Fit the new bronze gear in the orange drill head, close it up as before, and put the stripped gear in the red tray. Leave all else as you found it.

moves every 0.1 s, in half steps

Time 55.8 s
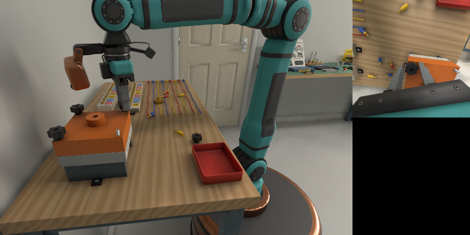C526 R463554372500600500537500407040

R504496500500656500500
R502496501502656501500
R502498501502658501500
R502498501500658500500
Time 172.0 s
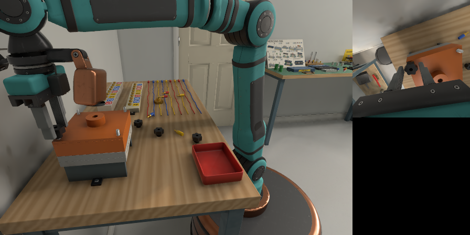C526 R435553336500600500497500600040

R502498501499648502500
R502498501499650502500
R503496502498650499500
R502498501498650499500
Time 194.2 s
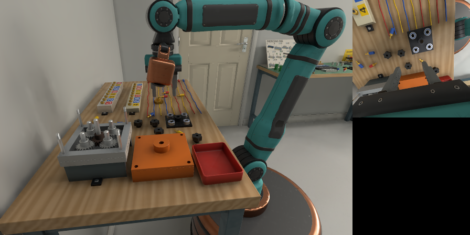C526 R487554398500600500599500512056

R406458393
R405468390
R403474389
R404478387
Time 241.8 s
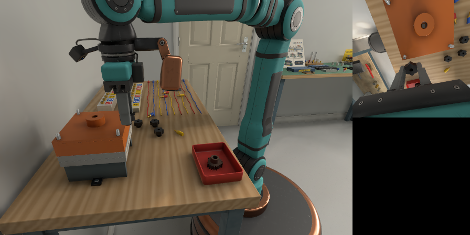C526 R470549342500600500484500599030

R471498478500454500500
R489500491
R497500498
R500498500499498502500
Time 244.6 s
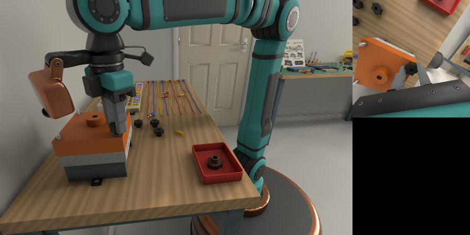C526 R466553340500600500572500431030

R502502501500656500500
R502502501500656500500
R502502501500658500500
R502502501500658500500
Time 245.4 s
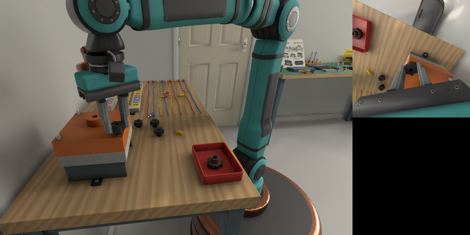C526 R466553340500600500419500441030

R503502499500658500500
R503502499500658500500
R502502501500658500500
R502502501500650500500
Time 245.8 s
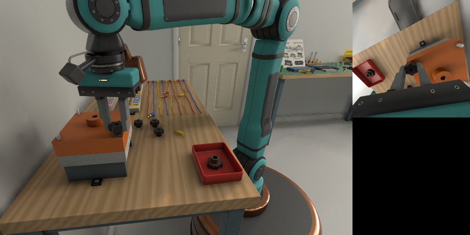C526 R466553340500600500400500509030

R502502501500612500500
hold
hold
hold
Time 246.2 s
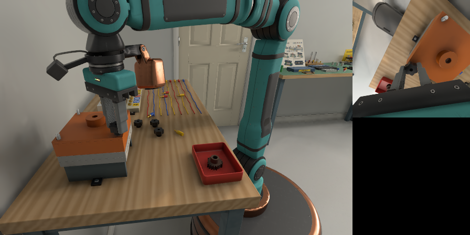C526 R467553340500600500422500562030

hold
hold
R502498501
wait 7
R502498501500492500510
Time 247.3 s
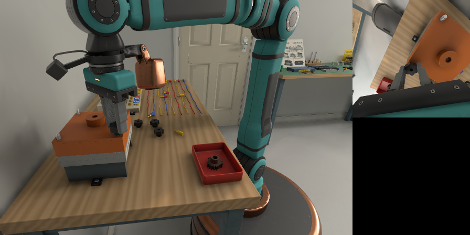C526 R467553340500600500422500563030

R502500501500456500500
R502500501500410500500
R503500502500374500500
R503498502499354502500
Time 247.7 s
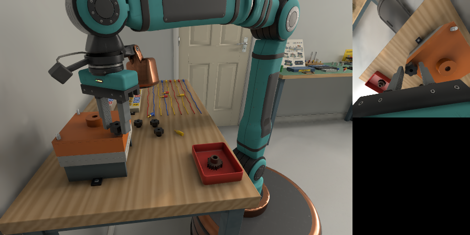C526 R466554340500600500406500533040

R502498501499346502500
R502496501499344502500
R502498501500344500500
R503498502500344500500
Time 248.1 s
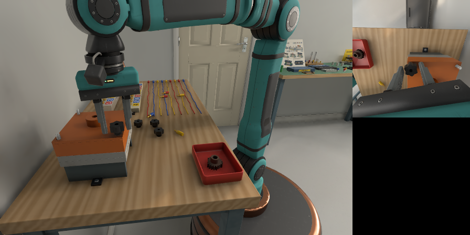C526 R466554340500600500411500455040

R503498502500344500500
R503496502499344502500
R503496502499344502500
R502496501499344502500
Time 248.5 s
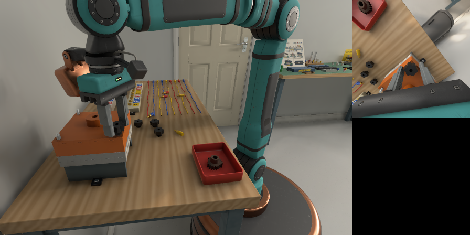C526 R466554340500600500462500407040

R502496501500342500500
R502498501500342500500
R502498501500342500500
R503498502500344500500
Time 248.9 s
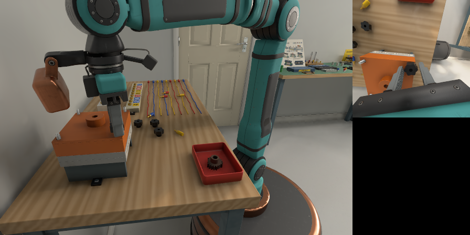C526 R466554340500600500552500415040

R502496504500344500500
R502496504500344500500
R501496503498344499500
R502496501498344499500
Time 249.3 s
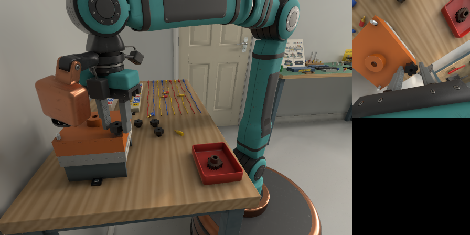C526 R466554340500600500595500470040

R502498501498344499500
R502498501500344500500
R503498502500344500500
R503496502500344500500
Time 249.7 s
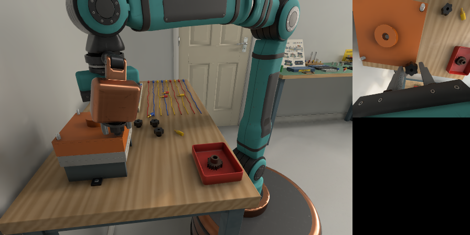C526 R466554340500600500582500558040

R503496502500344500500
R502496501500342500500
R502498501500342500500
R502498501500350500500
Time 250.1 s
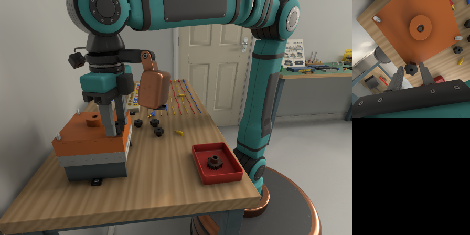C526 R466553340500600500513500599040

R502498501500390500500
R502496501500434500500
hold
hold
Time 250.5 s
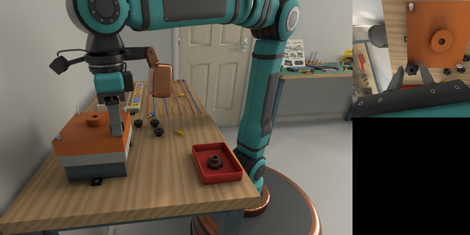C526 R466553340500600500465500594040

R503498502
hold
R503498502500508500460
R502498501500546500500
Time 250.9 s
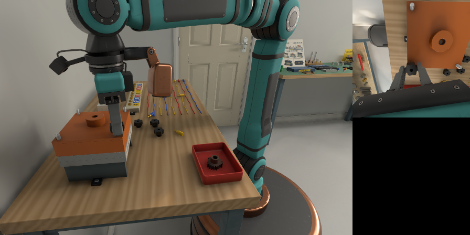C526 R466553340500600500466500594030

R502498501500590500500
R502498501500628500500
R502498501500648500500
R502498501500656500500
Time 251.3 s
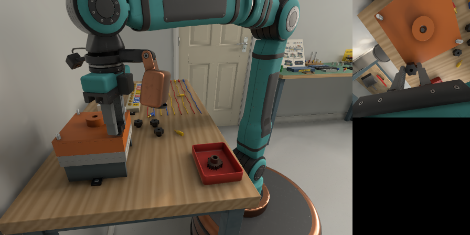C526 R466553340500600500527500596030

R502498501500658500500
R502498501500656500500
R502498501500656500500
R502498501500656500500
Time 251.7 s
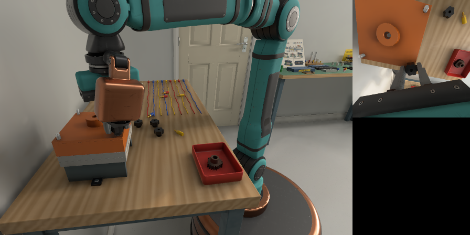C526 R466554340500600500584500554030

R502498501500658500500
R502498501500658500500
R502498501500656500500
R502498501500656500500
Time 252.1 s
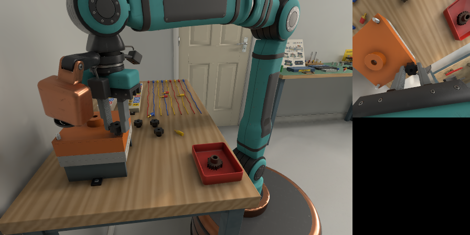C526 R466554340500600500594500465030

R502498501500656500500
R502498501500658500500
R502498501500658500500
R502498501500656500500
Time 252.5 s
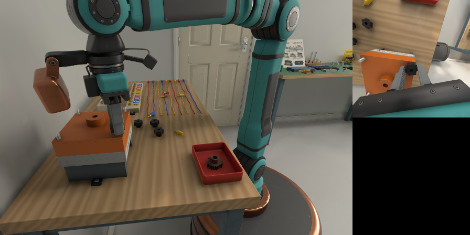C526 R467554340500600500538500408030

R502498501500656500500
R502498501500656500500
R502498501500656500500
R502498501500656500500
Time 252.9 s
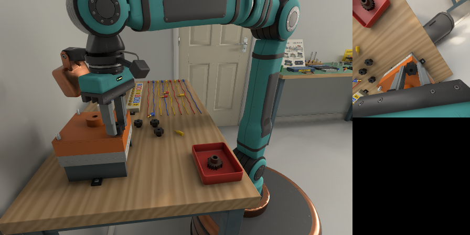C526 R467554340500600500468500405030

R502498501500656500500
R502498501500658500500
R502498501500658500500
R502498501500658500500
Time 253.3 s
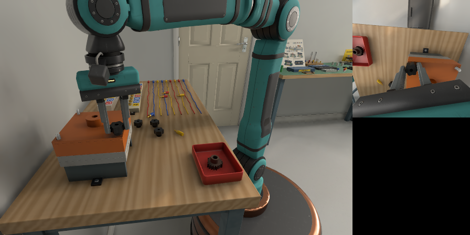C526 R466554340500600500405500469030

R502498501500656500500
R502498501500656500500
R502498501500648500500
R502498501500612500500
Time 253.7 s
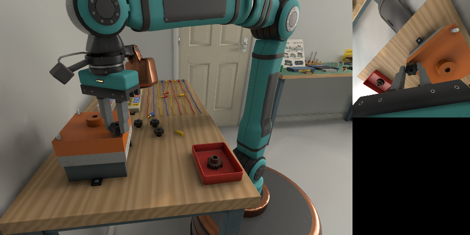C526 R466554340500600500412500547030

hold
hold
hold
hold
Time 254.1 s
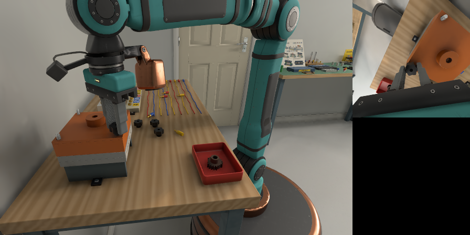C526 R466554340500600500422500563030

hold
R502498501500454500510
R502498501500408500500
R502498501500368500500
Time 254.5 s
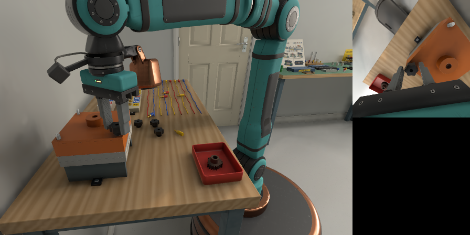C526 R466554340500600500409500542040

R503496502499352502500
R503496502499346502500
R503496502499344502500
R503498502500344500500
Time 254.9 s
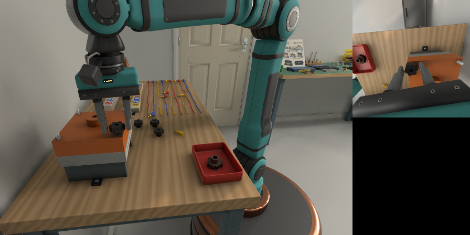C526 R466554340500600500407500464040

R502498501500344500500
R502498501500344500500
R502498501499344502500
R503496502499344502500
